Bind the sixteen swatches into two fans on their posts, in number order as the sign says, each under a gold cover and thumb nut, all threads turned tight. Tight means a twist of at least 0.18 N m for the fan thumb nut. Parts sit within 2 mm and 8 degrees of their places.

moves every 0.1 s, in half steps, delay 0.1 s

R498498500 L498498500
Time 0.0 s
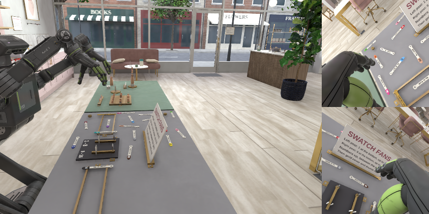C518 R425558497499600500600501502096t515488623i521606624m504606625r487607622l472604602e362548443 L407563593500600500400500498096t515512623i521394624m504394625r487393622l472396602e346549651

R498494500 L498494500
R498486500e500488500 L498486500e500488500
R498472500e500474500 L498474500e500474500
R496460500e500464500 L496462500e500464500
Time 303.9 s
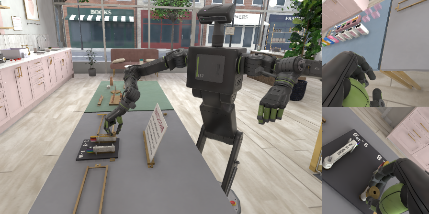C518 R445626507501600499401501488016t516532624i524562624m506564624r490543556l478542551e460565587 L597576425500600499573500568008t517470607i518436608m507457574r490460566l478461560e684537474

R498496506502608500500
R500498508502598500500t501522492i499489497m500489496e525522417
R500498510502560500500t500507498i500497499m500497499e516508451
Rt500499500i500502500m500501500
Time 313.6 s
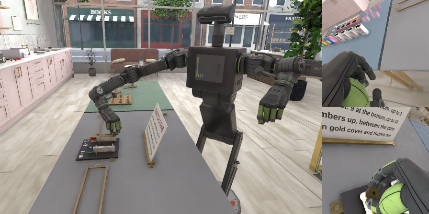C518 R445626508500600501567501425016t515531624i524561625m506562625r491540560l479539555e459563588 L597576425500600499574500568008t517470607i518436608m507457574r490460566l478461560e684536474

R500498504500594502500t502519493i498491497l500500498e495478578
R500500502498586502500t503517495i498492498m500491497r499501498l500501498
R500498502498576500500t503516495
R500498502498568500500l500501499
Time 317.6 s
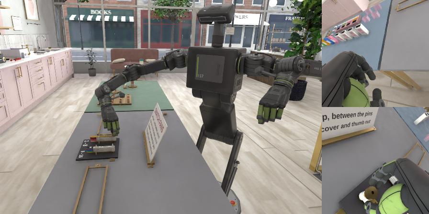C518 R444626508500600500565500424025t515527624i524566626m507567626r490540566l479539559e460564588 L597576425500600499574501568008t517470607i518436608m507457574r490460566l478461560e684537474

R502500500500428500500t500504500i500495500m500494500
Rt500500499i500499500m500499500
Rt501509497i499495498m499497498r500500499l500500499
Rt502521493i498490496m499492495r500500497l500500498
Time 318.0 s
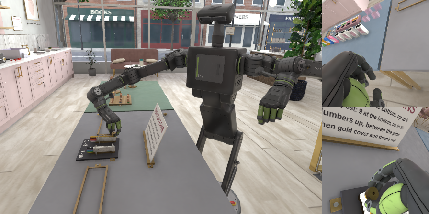C518 R445627508501600500586500448020t515528624i524563626m506563625r490540566l479539559e461564578 L597576425500600499574500568008t517470607i518436608m507457574r490460566l478461560e684537474

Rt503531488i497485494m499487493l500500497
Rt505536484i497481493m499484493r500500497
R502496502500504500500r500500497l501501498
R502496502500540502500r500500497l501501498
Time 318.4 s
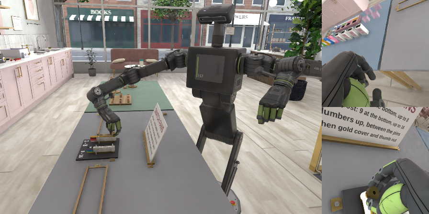C518 R445627508500600500585500447016t514531623i524562625m505561624r490540562l479540556e461564578 L597576425500600499574500568008t517470607i518436608m507457574r490460566l478461560e684537474

R500498502500584502500t505531487i497482493m501487494r500500497l501501498
R500496504498598500500t504527489i498485494m501490495r500500497l500500498
R500496504498592500500t504523492i498487496m500491497l500500498e497480580
R500498502500586500500t504518494i498490497m500493497r500501498l500500498
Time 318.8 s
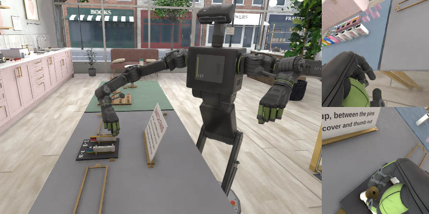C518 R445627508500600501538501407016t513531624i525562625m506562625r491540559l479540553e460563597 L597576425500600499574501568008t517470607i518436608m507457574r490460566l478461560e684537475

R502498502500578500500t504516495i497491497l500501498
R502498502498572500500t503514496i498491497m500493497r499501499
R502498502498568500500m499494498r499501499
R502498502500568500500t503516495i498490496m499493497l500501499
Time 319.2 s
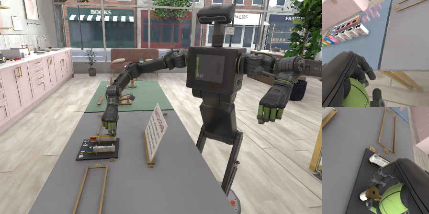C518 R445627508500600501484501401017t514530624i524562625m506562625r490541557l479541551e460560604 L597576425500600499574500568008t517470607i518436608m507457574r490460566l478461560e684537474

R502498502500570500500t504519494i498489496m500492497r500501499
R502496502500572500500t505522493i498487496m500490496r500501499
R502496502500584500500t505524491i498486495m500489495r500501499
R500496500500598500500t504523492
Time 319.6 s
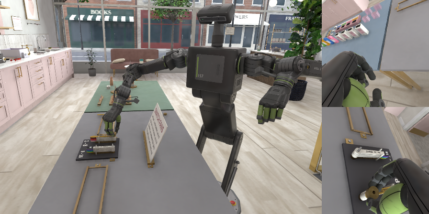C518 R445627508501600501435501424017t515531624i524563625m506562625r490542556l478542551e461564602 L597576425500600499574500568008t517470607i518436608m507457574r490460566l478461560e684537474

R500496500500608500500t504522492
R500496500500612502500t504521492m499490496
R500496500502614502500t504521493i498487496m499491497
R500496500502614500500t503519494i498489496m500493497e528540397
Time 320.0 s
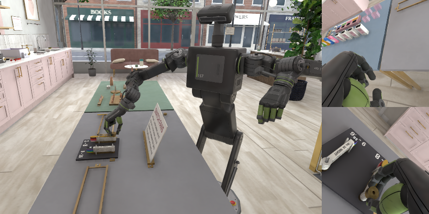C518 R445627508500600500400500493017t515530624i524562625m506561625r490543556l478542551e465575587 L597576425500600499574500568008t517470607i518436608m507457574r490460566l478461560e684537474

R502496502502582500500t501509498i499495499m500497499
R502496502502536500500t501500500i500501500m500501500
Rt501498500i500503500m500502500
R500496504500502500500t501496500i500504500m500504500
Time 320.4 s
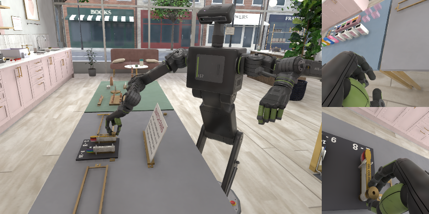C518 R445627508500600500404500530021t514528624i524564625m506564625r490543556l478542550e467578577 L597576425500600499574500568008t517470607i518436608m507457574r490460566l478461560e684537474

Rt501494500i500507500m500506500r500498502l500499501
Ri500505500r500498506l501498505
Rt500498500r500499505l500498504
Rr500500503l500499505
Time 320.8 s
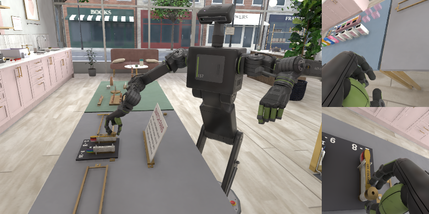C518 R445626508500600500405500530032t515523624i524570625m506570625r490541561l478540554e467578577 L597576425500600499574501568008t517470607i518436608m507457574r490460566l478461560e684537474

R500498502500468500500i499500500r500500502l500499504
R500496502500422500500r500500502l501499504
R500496504500394500500r500500502l501500502
R500496506500388500500r500500502e475450593
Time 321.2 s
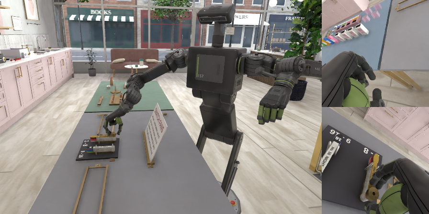C518 R445626507500600500401500484032t515523624i523570625m506570625r490541563l479539559e464574589 L597576425500600499574500568008t517470607i518436608m507457574r490460566l478461560e684537474

R500498504500388500500r500500502l500500501
R500498502500390500500r500500502
R502498502500400500500e488452546
R500496502498416500500
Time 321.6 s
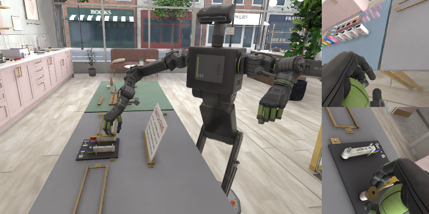C518 R445626508500600502442501419032t515523624i523570625m506570625r490541565l478539560e460563603 L597576425500600499574500568008t517470607i518436608m507457574r490460566l478461560e684537474

R500496502498428498500
R500498502500432498500
R498498502500432500500
R498498502498432500500
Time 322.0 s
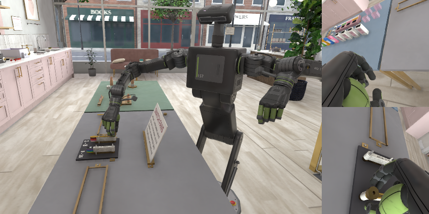C518 R445626508500600501490501400032t515523624i523570625m506570625r490541566l478539560e459559603 L597576425500600499574500568008t517470607i518436608m507457574r490460566l478461560e684537474

R500498502498434500500
R500498500500426500500
R502498500500418500500
R502498500500408500500t500505500i500495500m500495500
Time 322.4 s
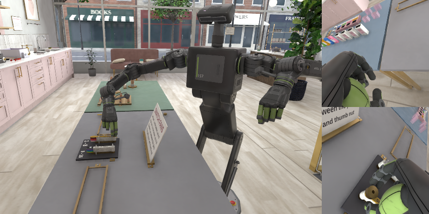C518 R444626508500600501543501410032t515523624i523570625m506570625r490541566l478539560e459562595 L597576425500600499574501568008t517470607i518436608m507457574r490460566l478461560e684537474

R502500500500396500500
R502500500500410500500t500504500i500495500m500495500
R502500500500452500500t500504500i500495500m500495500
Rt500502500i500499500m500499500
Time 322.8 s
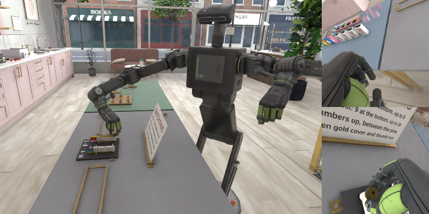C518 R445627507501600500585500448021t515528624i523564626m506564625r490541566l478539560e461564578 L597576425500600499574500568008t517470607i518436608m507457574r490460566l478461560e684537474

Rt502517495i499492497m500493497r500500499l500500498
Rt503530488i498486494m500487493r500500497l501500497
Rt504531487i498485495m500485493
R502498502t503531487i498485495m499484493r500500497l501501497
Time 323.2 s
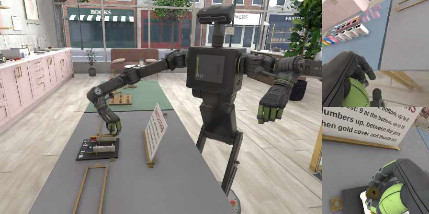C518 R444627508500600501586500448016t516531624i524562625m507563625r490541563l479539557e461564578 L597576425500600499574501568008t517470607i518436608m507457574r490460566l478461560e684537474

Rt503530487r500500497
R502498502500520500500t503528488i498486495m499485493l500500498
R500498502500564500500t502526490i498487496m500487495r500500497l500500498
R500498504498594500500t502524491i498489496m500489495l500500498e492492600
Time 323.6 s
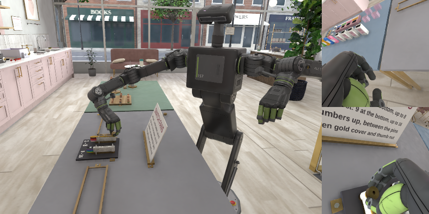C518 R444627508500600501573501432016t515531624i525562625m506562624r490540560l479540554e460565584 L597576425500600499574500568008t517470607i518436608m507457574r490460566l478461560e684537474

R502498504498596502500t502521493i497490497m500490496r500501497l500501498
R500498502498590502500t503517494i497491497m500492496l500501498
R500498502498582500500t504516495i498492497
R500498502498572500500t504515496m500492497r499501499l500501499
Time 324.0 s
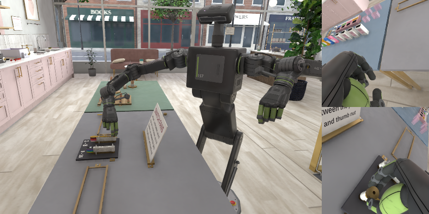C518 R445627508500600501516501401017t514531624i524562625m505563625r490541557l478541552e459561601 L597576425500600499574501568008t517470607i518436608m507457574r490460566l478461560e684537474

R502498502500568500500t503517494i498491497m500491496
R502498502500570498500t503520493i498490497m500490496r500501499
R502498502498570498500t504521492i498489496m500489495r500501499
R502498502498570500500t504523491i498488496m500488495
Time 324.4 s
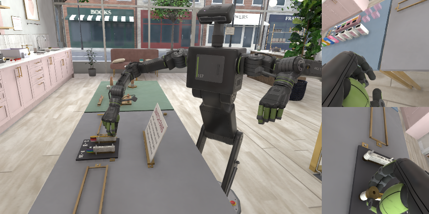C518 R445627508500600501466501406016t514531624i524562625m505563625r490542556l478541551e460560604 L597576425500600499574500568008t517470607i518436608m507457574r490460566l478461560e684537474

R500498500500576500500
R500496500500592500500
R500496500500604500500t505523492
R500496500500612500500
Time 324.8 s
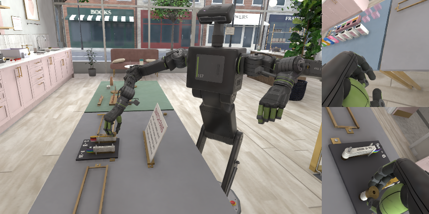C518 R445627508500600500416500445016t514531624i524562625m505562625r490543556l478542551e462568598 L597576425500600499574500568008t517470607i518436608m507457574r490460566l478461560e684537474

R500498500500614500500t505521492m500489495
R500498502502616500500t504520493i497489497m500490496
R500496502502602500500t503514496i498493498m500493497e525530407
R500496502502558500500t500504499i500498499m500498499
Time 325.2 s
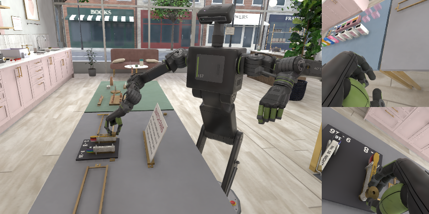C518 R445627508500600499402500521017t515531624i524562625m505562625r490543556l478542551e467577579 L597576425500600499574500568008t517470607i518436608m507457574r490460566l478461560e684537474

R500496502502520500500t500499500i501501500m500502500
Rt501497500i500504500m500503500
Rt501494500i500507500m500506500r500500501l500500501
Rt501494500i500507500m501506500r500500503
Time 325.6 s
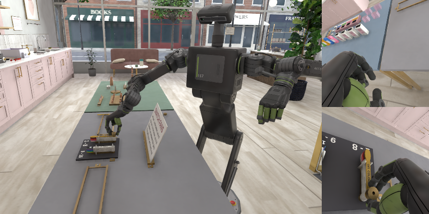C518 R445626508499600500405499530025t515527624i524566625m505566625r490543556l478542551e467577577 L597576425500600499574501568008t517470607i518436608m507457574r490460566l478461560e684537474

Rt500496500i500504500r500499503l501498505
Rt500499500i499501500r500498506l500499503
R500498502500486500500r500498505l501498504
R500496504500444500500r500500504l501498503
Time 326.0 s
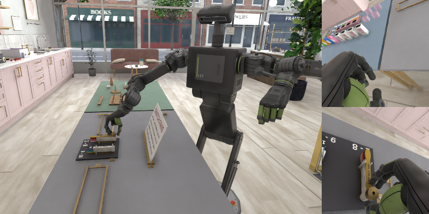C518 R445626507500600500403500526032t515523624i524570625m506571625r490540562l478540556e467577578 L597576425500600499574500568008t517470607i518436608m507457574r490460566l478461560e684537474

R500496504500406500500r500500502l501499503
R500496506500392500500r500500502
R500498504500388500500e479450589
R502498502500390498500r500500501l500500501
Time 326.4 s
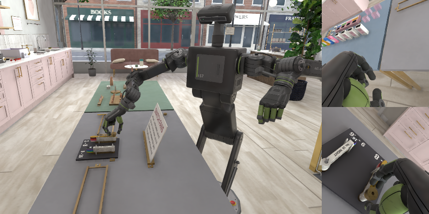C518 R445626508500600501411500454032t515523624i524570625m506571625r490540565l479539559e462569595 L597576425500600499574501568008t517470607i518436608m507457574r490460566l478461560e684537474

R500496502500394498500
R500498502498410500500e489454536
R498498502498422500500
R500496502498430500500
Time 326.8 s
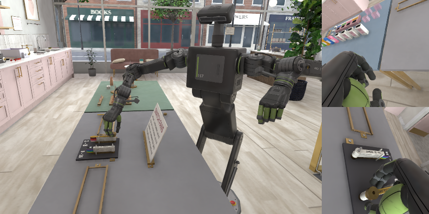C518 R445627508500600502460501408032t515523624i524570625m506571625r490541566l479539559e460560604 L597576425500600499574500568008t517470607i518436608m507457574r490460566l478461560e684537474

R500496502498432500500
R498498502500432500500
R498498502500434500500
R500498500500430500500
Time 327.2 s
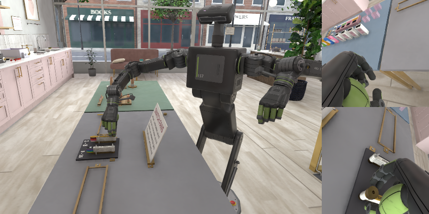C518 R444626508500600501508501400032t515523624i524570625m506571625r490541566l479539559e459559602 L597576425500600499574500568008t517470607i518436608m507457574r490460566l478461560e684537474

R502498500500420500500
R502498500500412498500t500504500i500496500m500496500
R502500500500404498500t500509500
R502502500498400500500t500504500i500496500m500496500
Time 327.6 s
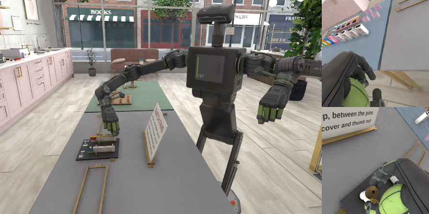C518 R444627508500600501566500425025t515527624i524567625m506568625r490541566l479539559e459563588 L597576425500600499574500568008t517470607i518436608m507457574r490460566l478461560e684537474

R502500500498430500500t500503500i500496500m500496500
Rt500498500i500496500m500496500
R502498504502494502500t500499500i500499500m500498500
Rt501515496i499494498m500495498r500500499l500501499
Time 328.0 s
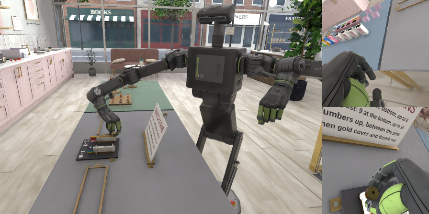C518 R445627507500600500586500449022t515527624i524564625m506563625r490541566l479539559e461564578 L597576425500600499574500568008t517470607i518436608m507457574r490460566l478461560e684537474

Rt503531488i498486495m499488494r500500497l501501498
Rt506540480i497480492m499482491l501501497
R502498502500506500500t505536483i497481493m499484492r500500497
R502498502500542500500i497480492m500483492r500500497l500500498
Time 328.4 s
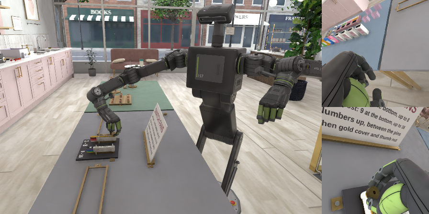C518 R444627508500600501585500447016t514532623i523563625m505562624r490541563l479540556e460564578 L597576425500600499574500568008t517470607i518436608m507457574r490460566l478461560e684537474

R502498502500584502500t505533485i497481493m500485493r500500497l500500498
R500498502498598502500t505530487i498484494m500487494r500500497l500500498
R500498504498594500500t505526490i498487496m499489496r500501497l500501498
R500498502498586500500t504522492i499489496m499491496l500501498e498474562
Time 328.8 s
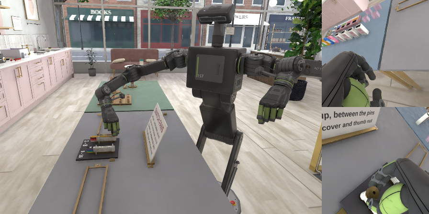C518 R445627508500600501536501407016t514531624i524563625m506562624r490541559l479540554e460563597 L597576425500600499574501568008t517470607i518436608m507457574r490460566l478461560e684537474

R500498502498576500500t504520493m499491496r500501498l500501498
R500498502500570500500t504518495i498490497m500492497r500501498l500501498
R500498502500566500500
R502498502500568500500t503519494i498489497r499501499
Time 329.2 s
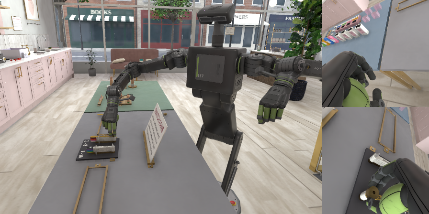C518 R445627508500600501485501401017t515531624i524563625m506562625r490542556l478542551e459559603 L597576425500600499574500568008t517470607i518436608m507457574r490460566l478461560e684537474

R502498502498570500500
R500498502498574500500t503517494i498490496
R500498502500584500500
R500498500500598500500
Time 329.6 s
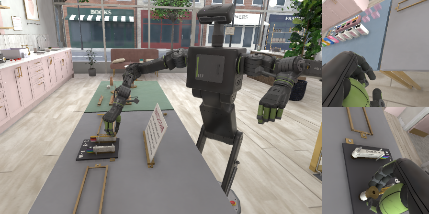C518 R445627508500600501435501424017t514531624i524564625m507563625r490542556l478542551e460563602 L597576425500600499574500568008t517470607i518436608m507457574r490460566l478461560e684537474

R500498500500608500500t504519494i498488497m499491496
R500498502500612500500t504524491i498487496m499489495
R500498502500614500500t504525490i498486495
R500498502500614500500t504524491i498487495
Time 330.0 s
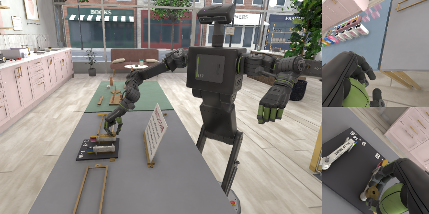C518 R445627508501600500400501495016t515531624i523563625m506562624r490542556l478542551e464574586 L597576425500600499574500568008t517470607i518436608m507457574r490460566l478461560e684537474

R500498502502584500500t502512497i499494498m500495498
R500496502502540500500t500499500i500501500m500501500
Rt500498500i500502500m500503500
Rt500496500i500504500m500504500
